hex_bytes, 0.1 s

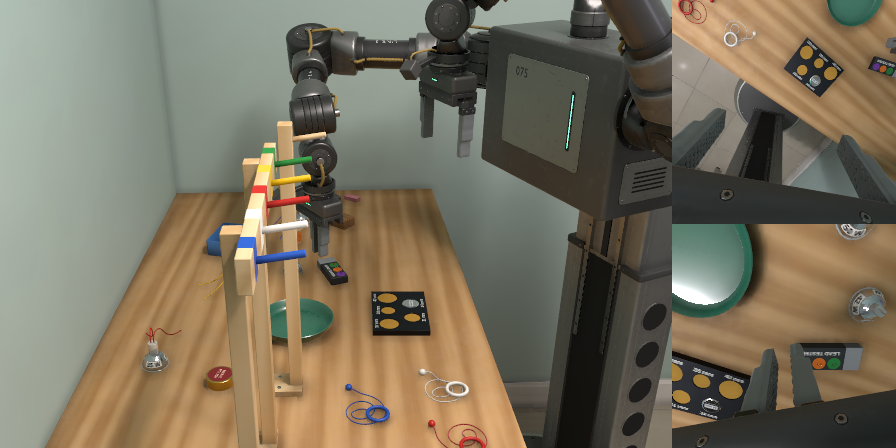R -43 662 1339, 0 100 0, -55 0 84, 14. L 181 375 1174, 0 100 0, -39 0 92, 110. Base. Camera 769, -1 41 91, 100 2 0

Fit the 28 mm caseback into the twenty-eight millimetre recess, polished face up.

7FD8057FF7FF80280EDF48008008008008008000009597F875A
